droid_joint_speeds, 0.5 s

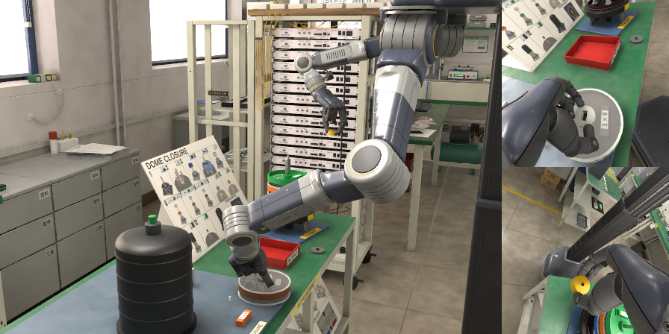R joints 54 86 -105 66 111 -107 -149, 410 -364 287, 0 0 -100, -95 32 0, 24, tips 15 25 124, 24 64 125, 6 64 126, -10 43 56, -22 42 51. L joints 82 41 -102 59 97 -62 -69, 362 280 39, -30 -27 -92, -70 72 2, 19, tips 17 -23 107, 17 -69 108, 6 -45 63, -11 -43 56, -22 -42 51. Torso joints 769. Base. Camera -111 1341 611, 42 -87 -25, -90 -44 0

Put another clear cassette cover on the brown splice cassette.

[0.00, 0.00, 0.00, 0.00, 0.00, 0.00, 0.00, 0.91, 0.000, 0.000, 0.000, 0.000, 0.000, 0.000, 0.000, 0.000, 0.000, 0.000, 0.000, 0.000, 0.000, 0.000, 0.000, 0.00, 0.00, 0.00, 0.00, 0.00, 0.00, 0.00, 0.77, 0.000, 0.015, 0.004, -0.002, -0.019, 0.005, 0.000, 0.000, 0.000, 0.000, 0.000, 0.000, 0.000, 0.000, 0.000, 0.000, 0.000, 0.000, 0.000]
